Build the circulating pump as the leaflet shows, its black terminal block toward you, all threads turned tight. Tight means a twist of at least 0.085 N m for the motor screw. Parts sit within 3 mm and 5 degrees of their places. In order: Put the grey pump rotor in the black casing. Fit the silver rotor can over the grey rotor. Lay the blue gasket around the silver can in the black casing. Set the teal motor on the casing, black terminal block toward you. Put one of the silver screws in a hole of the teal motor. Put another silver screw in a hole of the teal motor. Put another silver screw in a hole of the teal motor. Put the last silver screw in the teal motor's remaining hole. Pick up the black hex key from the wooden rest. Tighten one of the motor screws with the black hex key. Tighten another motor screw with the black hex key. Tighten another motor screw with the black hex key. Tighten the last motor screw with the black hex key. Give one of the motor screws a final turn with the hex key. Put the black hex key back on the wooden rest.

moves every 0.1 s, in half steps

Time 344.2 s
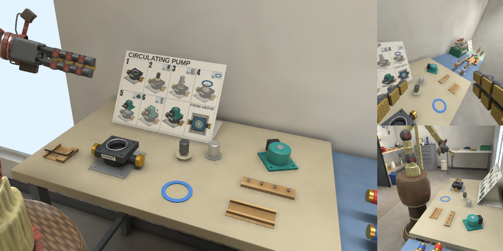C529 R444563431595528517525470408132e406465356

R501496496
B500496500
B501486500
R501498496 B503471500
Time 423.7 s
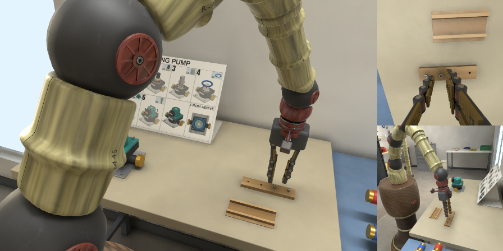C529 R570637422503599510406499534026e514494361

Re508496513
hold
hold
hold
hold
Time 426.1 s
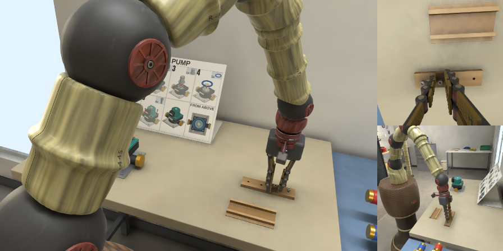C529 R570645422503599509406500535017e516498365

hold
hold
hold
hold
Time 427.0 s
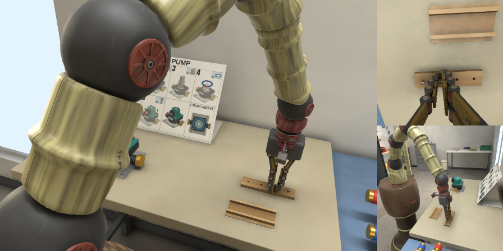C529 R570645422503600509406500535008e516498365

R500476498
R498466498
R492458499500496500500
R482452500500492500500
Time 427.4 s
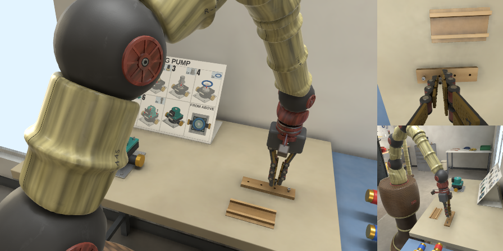C529 R569639422503599510406500533008e514495363

R460446505500484500500
R437444509500474500500
R409446512500462500500
R387450517500454500500
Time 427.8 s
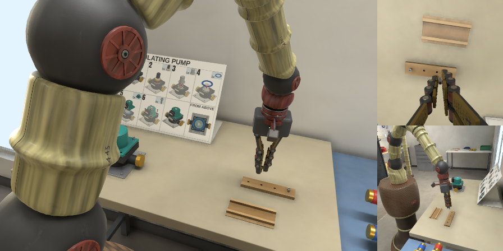C529 R555629425502599510401501513008e505487360

R371454520500450500500
R366460520500450502500
R364466521500448502500
R364470521498448502500
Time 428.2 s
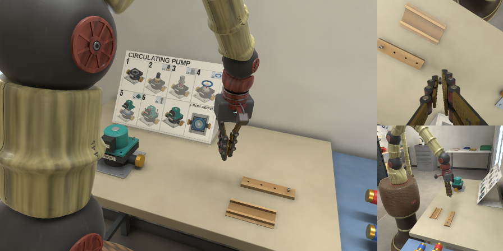C529 R528621430499599510402501478008e491480357

R364472521498448502500
R364472521500448502500
R364474521501448504500
R363476519501448504500
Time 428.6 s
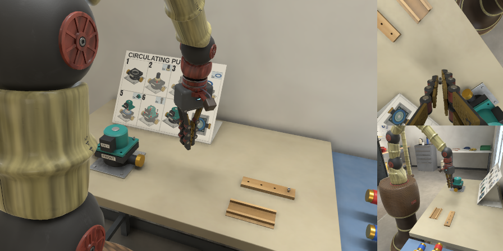C529 R501616434495600508416501445008e479476355

R364480521500448502500
R364482521500448502500
R362486521500450502500
R365494518501450504500
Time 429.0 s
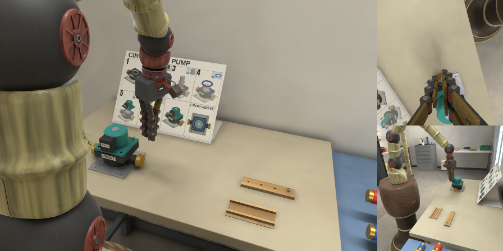C529 R477613439493600506437501422008e468475356

R381506516501456504500
R403520513501462504500
R435534511500474502500
R460544505500482502500
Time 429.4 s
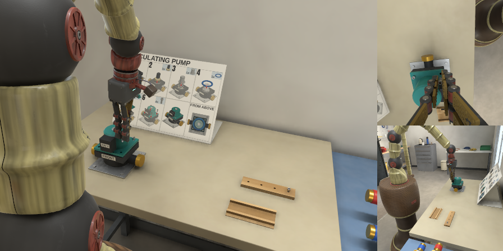C529 R456619442491600504461500408008e462477361

R484544502
R496536499
R501526496
R499516496
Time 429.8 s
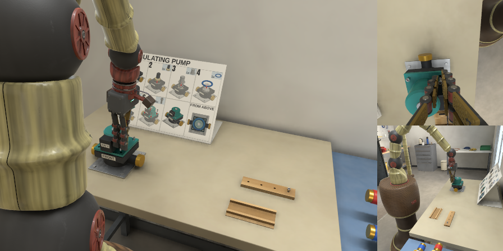C529 R455626442490599503463500407008e461481366

hold
hold
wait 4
R503498495
hold
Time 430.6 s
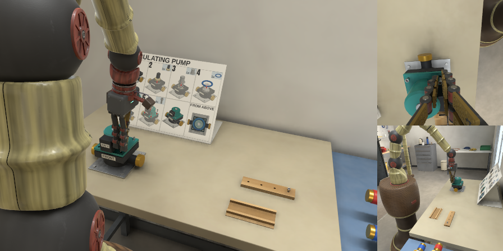C529 R455627442490599504463500407008e461481366

hold
hold
hold
R502500498
R502504498
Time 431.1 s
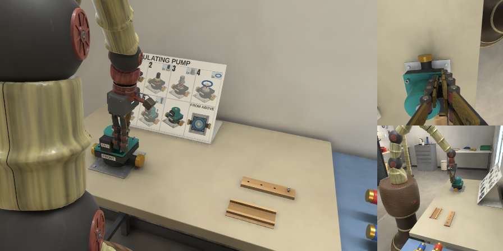C529 R455627442490599504463500407008e461481366

R501506496
R499504496
R499502496
hold
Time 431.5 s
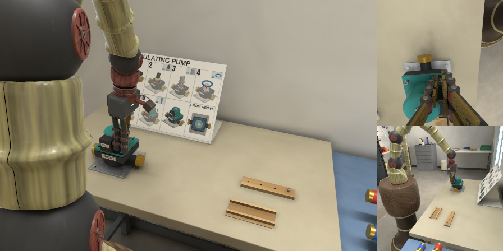C529 R455629442490599504463500407008e461482367

hold
hold
R502502498
R502504498
R501506496
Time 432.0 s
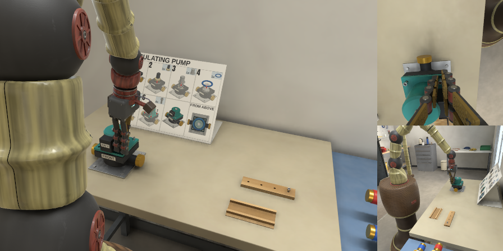C529 R455630442490599504463500407008e461483368

R499502496
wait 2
R499496496500500500510
R499496496500500500507
hold
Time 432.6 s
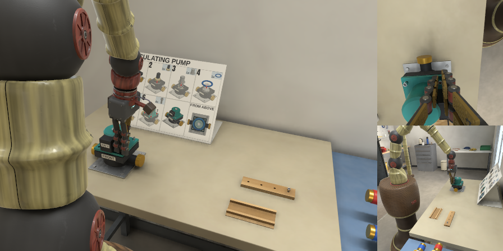C529 R455630442490599504463500407008e461483368

hold
hold
hold
hold
hold
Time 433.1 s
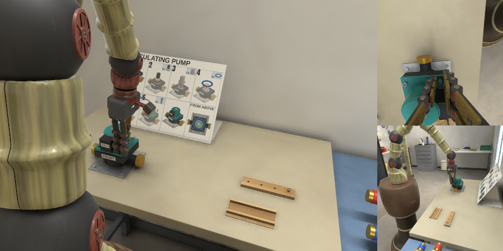C529 R455630442490599504463500407015e461483368

R502492498
R499484496
R499472496
R501464496
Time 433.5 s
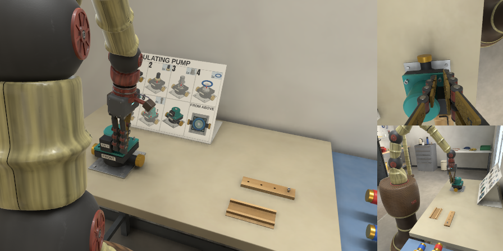C529 R455627442490599504463500407015e461482367

R506454497
R512450496500504500511
R531452494500512498500
R555462488498520498500
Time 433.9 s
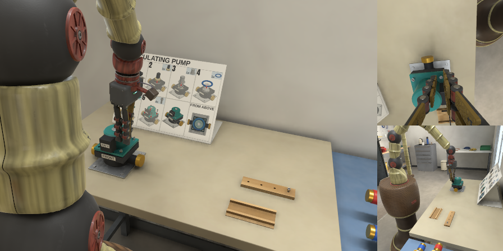C529 R459618441491600504458500409015e462478361

R585474486497530496500
R609488483497538494500
R624502479497542494500
R632512478495546495500
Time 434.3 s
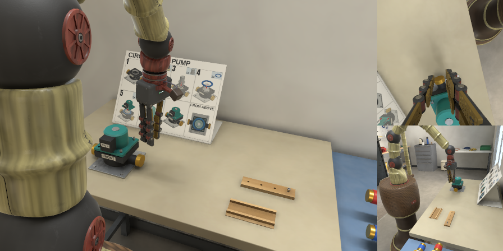C529 R481617438494600504436500423026e469476358

R634518478495546495500
R634520478495548495500
R634520478495546495500
R634520478495546495500
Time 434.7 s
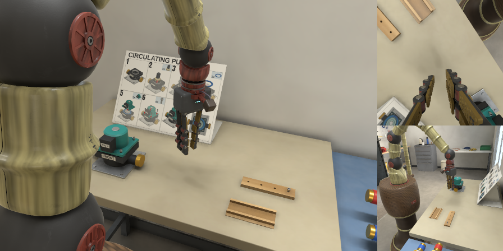C529 R504621435497600502417499444026e479479360

R634522478493546495500
R634524478493548495500
R634526478493548495500
R634526478493546495500
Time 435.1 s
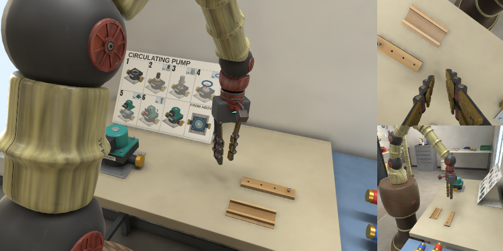C529 R531626430499600498403499474026e492485364

R632524478494546497500
R632526478494546497500
R632528478494548497500
R631528480494546497500
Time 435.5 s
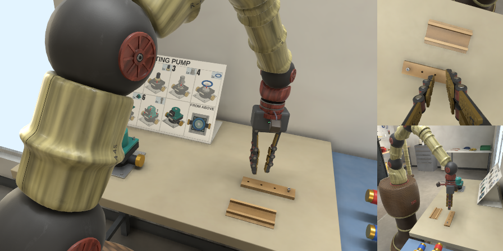C529 R561632426498600493401499510026e508494368

R619524482496542499500
R601520482496536499500
R573514486498526498500
R545508492498516498500
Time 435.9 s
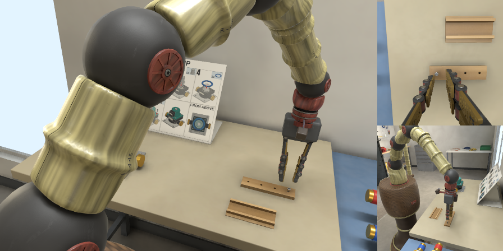C529 R579637423496599490405499532026e520503369

R522502495500508498500
hold
hold
hold
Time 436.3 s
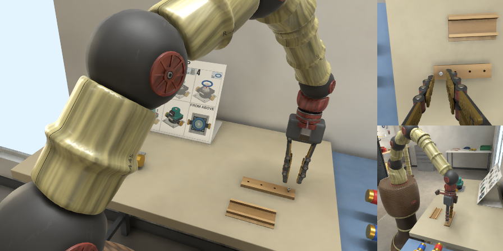C529 R581637422497599490406500534026e522505369

hold
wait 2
R496498501
Re510506515
hold
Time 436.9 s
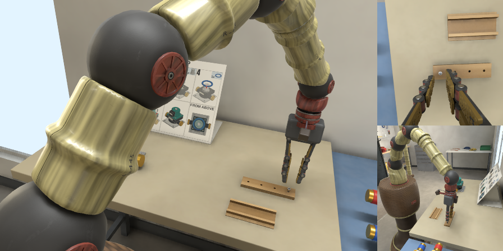C529 R581637423497599490406500534026e522505370

hold
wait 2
R500502498500500500494
R498510498
R498520498
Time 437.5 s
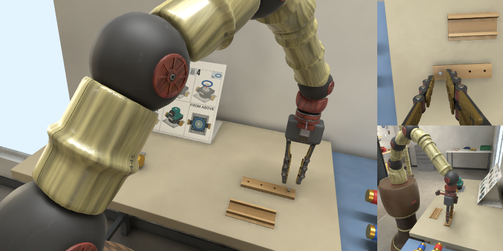C529 R581638423497599490406500534026e523505370

R498526498
R498528498
R498526498
R500518498
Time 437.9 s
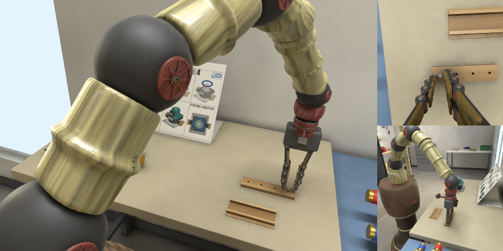C529 R581644423496599490406500534020e524508372

R500508498
hold
R498498498
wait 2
R498496498500500500480
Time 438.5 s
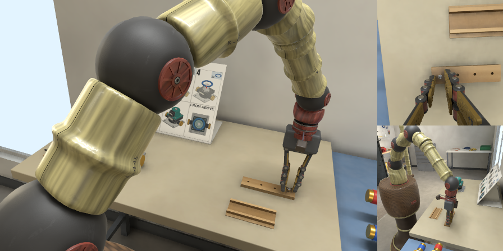C529 R581646423497599490406500534020e524509372

hold
hold
hold
hold
R500498498
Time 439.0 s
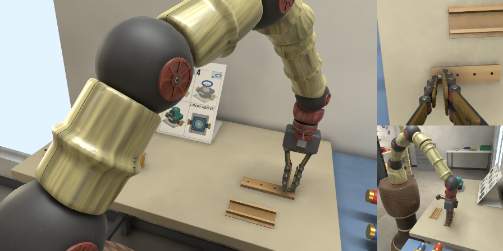C529 R581646423496599490406500534009e524509372

hold
hold
hold
hold
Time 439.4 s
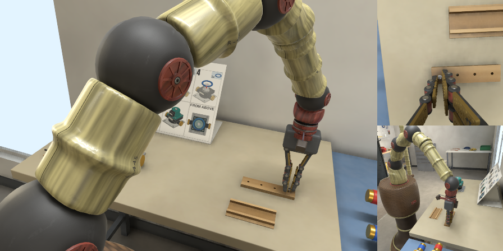C529 R581646423496599490406500534008e524509372

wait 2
R498492498
R498486498
R498476498
R498468498
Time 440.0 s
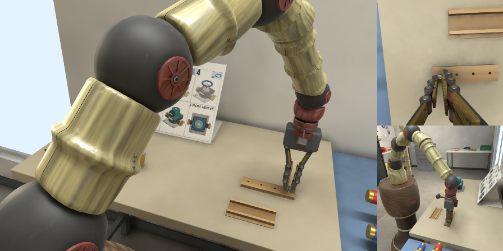C529 R581644423496599490406500534008e524508372

R494458499500498500500
R484450500500494500500
R462446505500488500500
R441442510500480500500
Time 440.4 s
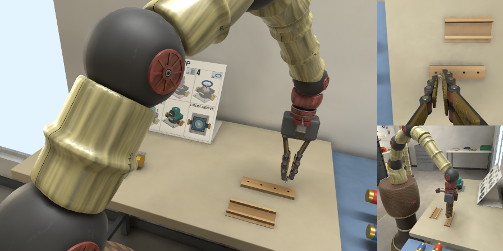C529 R576634423497599490404500529008e520502369

R411444514500472500500
R390444519500466500500
R376450521498464500500
R372454522498462502500
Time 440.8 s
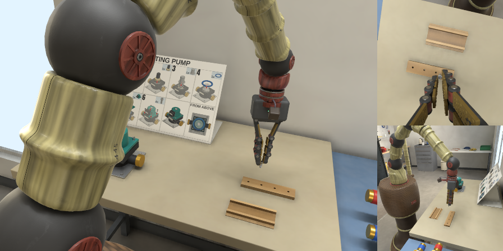C529 R554624428501599490400501505008e505491367

R370460522498460502500
R370462522500460502500
R367464520500460502500
R367464520501462504500
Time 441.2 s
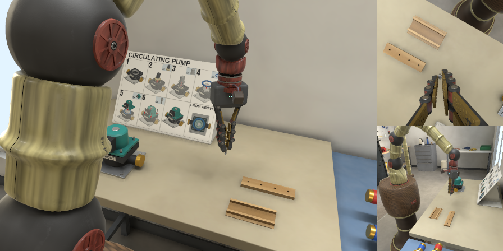C529 R531617432503599490402501481008e490483365

R367466520501462504500
R368470522500460502500
R368472522498460502500
R366474522498460502500
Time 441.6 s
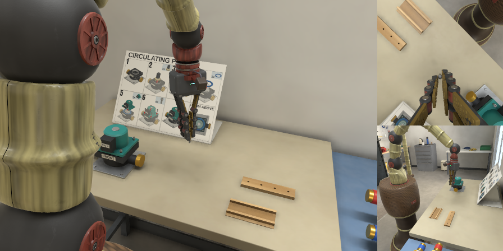C529 R501611438506599490412501452008e476478363

R366476522500462502500
R366478522500462502500
R366480520501460504500
R366484522501460504500
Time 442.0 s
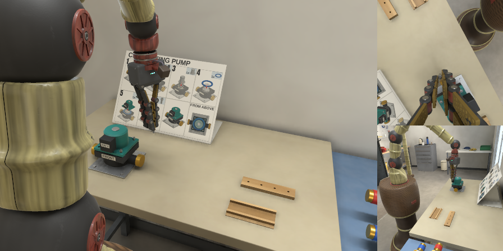C529 R478607442508599492426501432008e465476362

R364490523500460502500
R366496522500460502500
R368508522500462502500
R376522521500462502500
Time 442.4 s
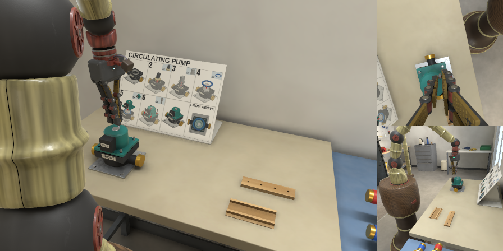C529 R448608448510599495450500413008e454478364

R396538518500466502500
R421550513500472502500
R450558507501480504500
R474560504502488502500
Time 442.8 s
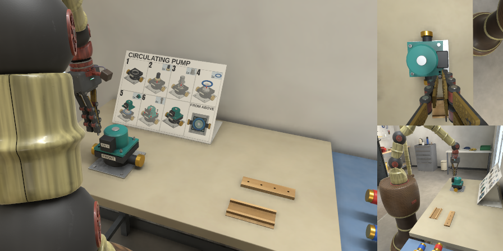C529 R433618451510599496467499406008e446484371

R492552501502494502500
R498540498
R500526498
R500516498
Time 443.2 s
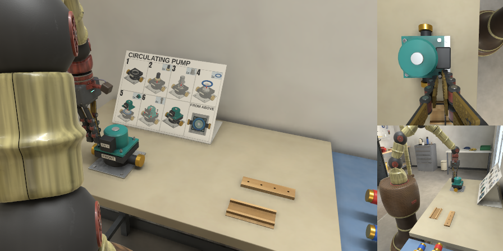C529 R432626451510599497468500405008e444488375

hold
R501500496
hold
hold
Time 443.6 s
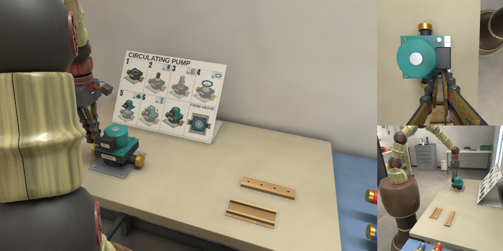C529 R432627451510599497468500405008e444488375

R500496498
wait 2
R502498498
hold
R502502498
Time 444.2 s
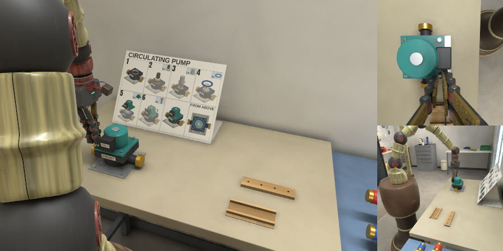C529 R432627451510599497468500405008e444488376

R502504500
R502506498
R502508498
hold
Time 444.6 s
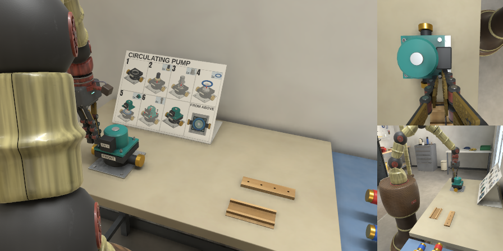C529 R432627451510599497468500405008e444489376

hold
R502506498
R502502498
R500502498
hold
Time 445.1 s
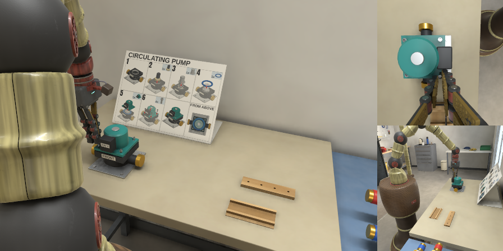C529 R432627451510599496468500405008e444489376

R497504496
R499508496
hold
R499508496
